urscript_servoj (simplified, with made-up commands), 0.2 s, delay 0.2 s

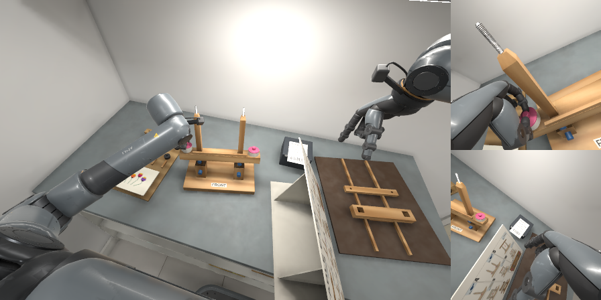R joints 101 81 -93 117 104 -70 53, 523 -191 336, -46 8 -88, 89 6 -46, 70, tips 17 -13 122, 29 103 124, 6 44 75, -13 40 67. L joints 12 50 -21 118 29 -89 60, 536 300 170, -15 -8 -99, -91 -39 16, 2, tips 17 -33 107, 25 -57 109, 6 -45 63, -14 -43 56. Torso joints 692. Base. Head 17 49. Camera 125 23 684, 63 19 -75, 29 -96 0
right: servoj([1.7612, 1.4133, -1.6221, 2.0359, 1.8066, -1.2188, 0.9217])
right: rq_move(68)
right: set_thumb([0.017, -0.013, 0.122])
right: set_index([0.029, 0.103, 0.124])
right: set_middle([0.006, 0.044, 0.075])
right: set_ring([-0.013, 0.040, 0.067])
left: servoj([0.2171, 0.8762, -0.3608, 2.0616, 0.5122, -1.5531, 1.0461])
left: rq_move(250)
left: set_thumb([0.017, -0.033, 0.107])
left: set_index([0.025, -0.057, 0.109])
left: set_middle([0.006, -0.045, 0.063])
left: set_ring([-0.014, -0.043, 0.056])
set_torso([0.692])
set_base([0.000, 0.000, 0.0000])
set_head([0.2959, 0.8550])

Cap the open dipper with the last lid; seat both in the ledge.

right: rq_move(69)
right: set_index([0.029, 0.106, 0.123])
right: set_ring([-0.013, 0.040, 0.066])
left: servoj([0.2103, 0.8734, -0.3729, 2.0573, 0.4969, -1.5459, 1.0492])
left: rq_move(255)
left: set_thumb([0.018, -0.039, 0.105])
left: set_index([0.024, -0.051, 0.106])
left: set_ring([-0.013, -0.043, 0.056])
set_base([0.000, 0.000, -0.0002])
